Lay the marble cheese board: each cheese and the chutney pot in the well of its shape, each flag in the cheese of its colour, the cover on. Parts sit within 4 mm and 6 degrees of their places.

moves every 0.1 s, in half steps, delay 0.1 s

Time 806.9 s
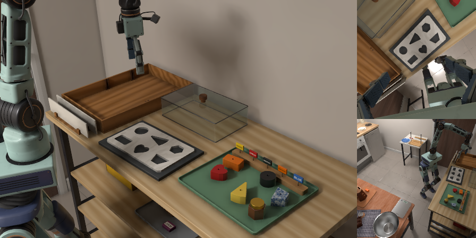C529 R457648617500600500529500404138e386567566

hold
B501499502
B502495506
B505489512
B507484518
B510479523
B512475528
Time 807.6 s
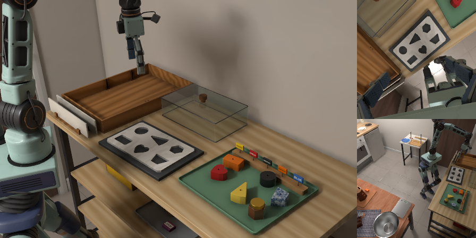C529 R458648617500600500533500406138e390567562

B514472532
B515469535
B517466539
B518465541
B518464541
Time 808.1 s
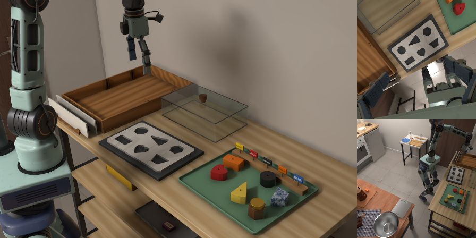C529 R461648615500600500545500411138e402567552

B518464541
B517465540
B517467539
B516469537
B514472533
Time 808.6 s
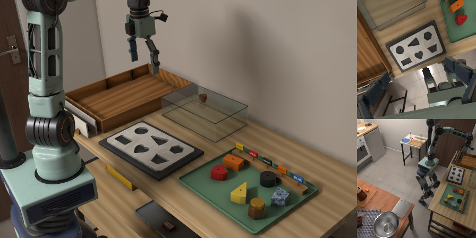C529 R465648614500600500558500419138e416567542

B512475529
B510479524
B508483519
B505488513
B502494507
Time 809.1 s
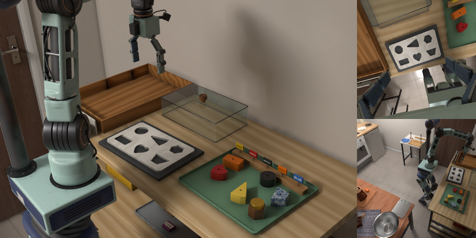C529 R468648613500600500565500424138e424567538

hold
hold
hold
hold
R508506488500500500460
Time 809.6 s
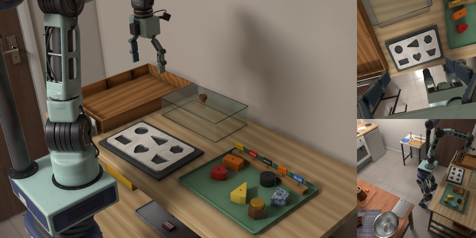C529 R468648613500600500566500425138e425567538

R520512475500500500460
R535520458500504500460
R546528446500506500460
R557536435500510500460
R564538426500512500464
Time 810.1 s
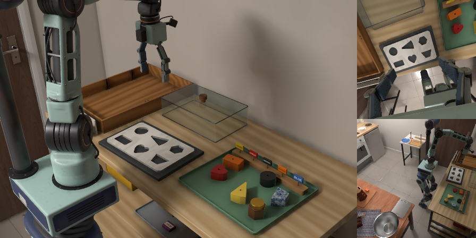C529 R476653603500600500564500423098e426566533

R565540424500514500500
R565542424499516498500
R565542424499516498500
R566542421499516498500
R566540421499516498500
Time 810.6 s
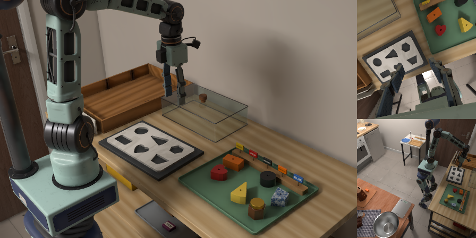C529 R492663585500600500553501415069e428566531

R565540424498516501500
R566542425498514501500
R566542425499514498500
R564542422499516498500
R564542422499516498500e545518532
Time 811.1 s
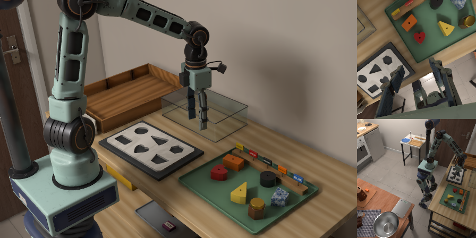C529 R510675564499600500541501409069e436568537

R564542426499516498500
R564544426499514498500
R564546422499514498500
R567546423499516498500
R564544426499516498500
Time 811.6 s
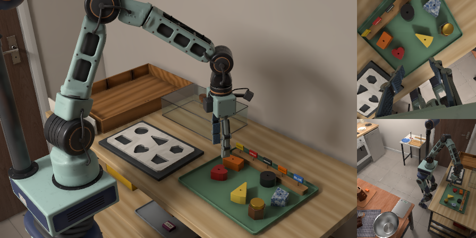C529 R530688540499600500525501403069e456577544

R563546424499514498500
R562548427499514498500
R559550430499514498500
R550546440499508498500
R540542453499504498500e550538491
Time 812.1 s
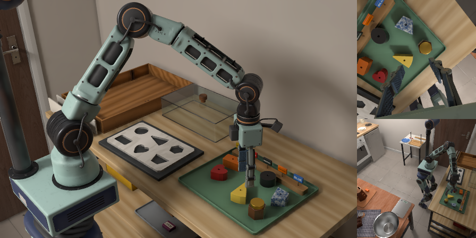C529 R545700523499600500513501401069e472586543

R525534471
R510524488
R503512497
hold
hold
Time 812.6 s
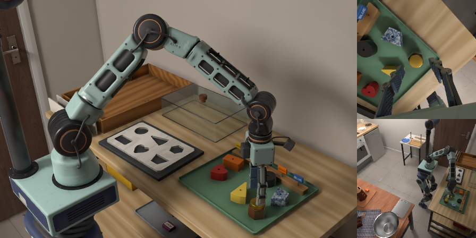C529 R551708515500600500511500401069e481593541

hold
R500510500
R501524502
R501536502500502500500
R500540500
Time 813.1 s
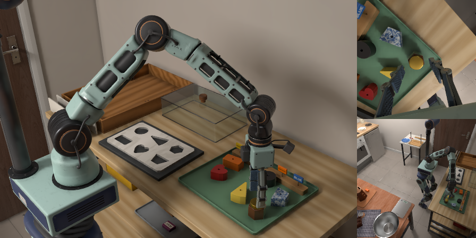C529 R551713516500600500511500401069e483595541

R500538500
R500530500
R501522502
R500516500500500500475
hold
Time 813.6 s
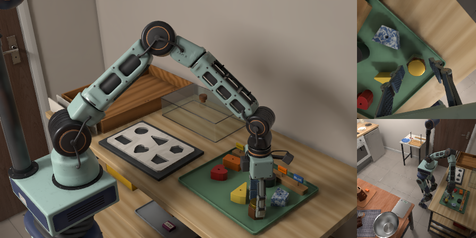C529 R551720516500600500511500401067e486598541

hold
hold
hold
R500484500500500500496
R501466502
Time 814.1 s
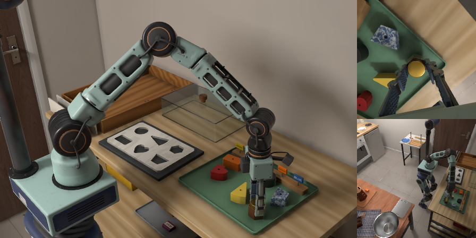C529 R551720516500600500511500401046e485598541

R496444506
R489430515
R475426535
R461432554
R448446571498496501500e432458530
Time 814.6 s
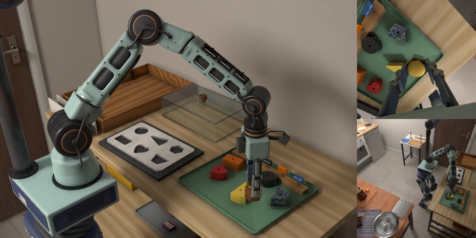C529 R546702523500600500511500401046e474587543

R443464580e434464530
R441478585501496502500e438470522
R439486586501494502500e441474519
R437494586501494502500
R437498586501496502500
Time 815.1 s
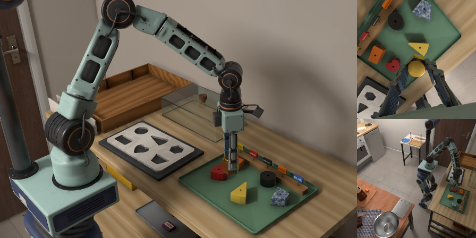C529 R530696545500600499516499401046e456579550

R437500586501496502500
R439500586502494499500
R439500588502494499500
R438498588501494502500
R439500586501496502500
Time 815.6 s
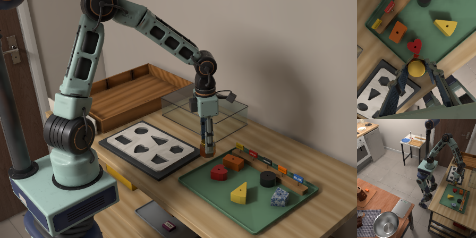C529 R513696569500600500520499402046e443575552

R441502585501496502500
R439504586501494502500e466500522
R437508586
R440514583502496499500
R443522580502496499500
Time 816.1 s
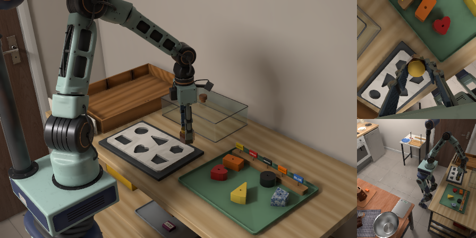C529 R496698593500600499524499403046e435575558

R456532564
R469540546501498502500
R483534524
R494524507
R498512501
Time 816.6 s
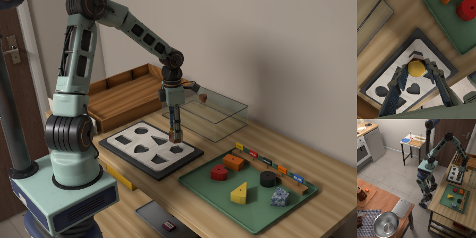C529 R488707603500600499526500403046e434579565

R500504500
R502500499
hold
R500500500
R500512500
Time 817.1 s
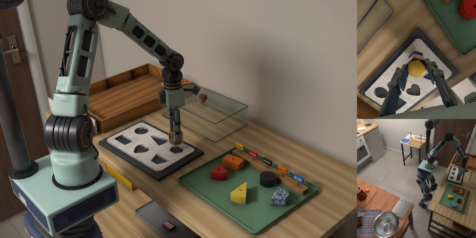C529 R488708603499600500526500403046e434580566

R500524500
R501532497
R499534498
R500526500
R500518500
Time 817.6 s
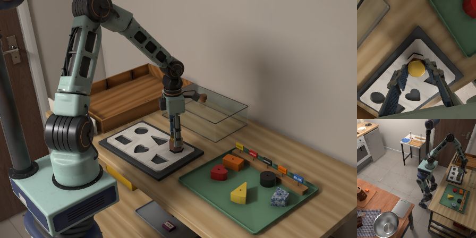C529 R488716603499600500526500403046e437583570

R500514500
R500512500
R500506500
hold
hold
R500502500500500500512
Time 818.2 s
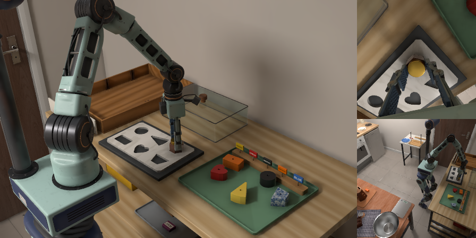C529 R488718603499600500526500403046e438584571

hold
hold
hold
hold
hold
R500490500
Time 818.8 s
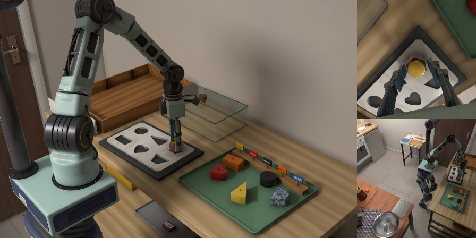C529 R488718603499600500526500403058e438584571

R500476500
R503458497
R509438490
R526434473499500498520
R550442451500498500500e503480464
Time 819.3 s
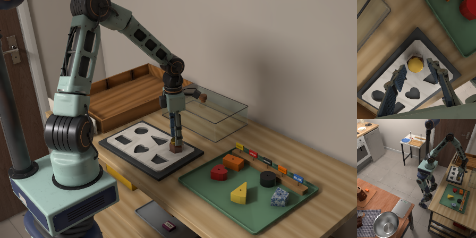C529 R489710602500600500526500403058e436580566

R569460435
R575478428500496500500
R576492424
R578498423497496499500
R576506426498494501500
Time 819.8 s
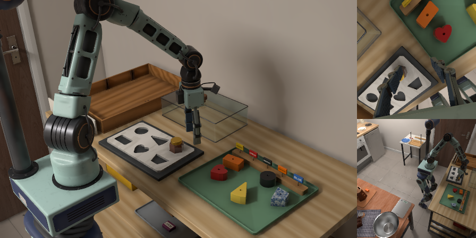C529 R507700585500600501528501404078e442577558

R576516426
R567526436499498498500
R549538453499498498500
R529540470499498498500
R514534486
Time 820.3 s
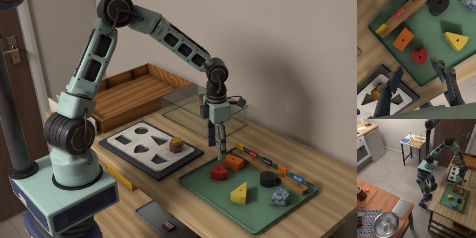C529 R526707566499600500532500405078e458584557

R503520497
hold
hold
hold
R501512502
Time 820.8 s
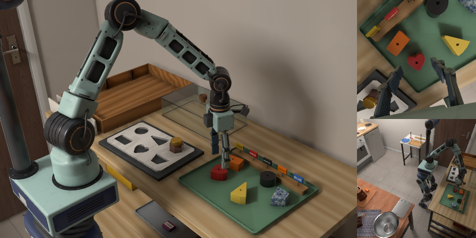C529 R527710565500600500532500405078e460585558

R501524502
R500536500e515518516
R500542500
R500538500
R500530500
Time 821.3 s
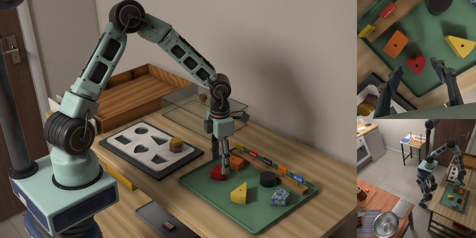C529 R527717565500600500532500405078e463588561

R500520500
R500516500500502500475
R500508500
hold
hold
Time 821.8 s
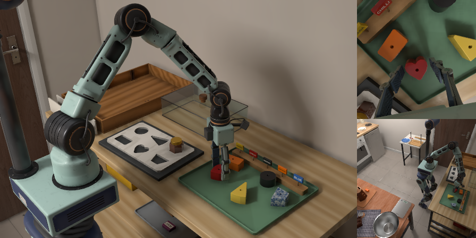C529 R527723565500600500531500405066e465591562

hold
R500498500500500500496
hold
hold
R500500500
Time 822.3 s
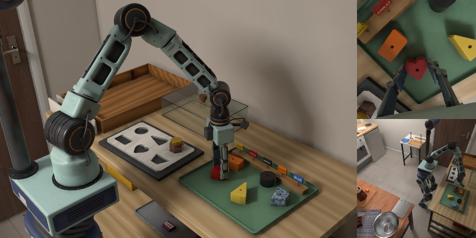C529 R527723565500600500531500405055e465591562

R500492500
R500478500
R496458501
R491440505
R477430513500498500500
R454428526500494500500
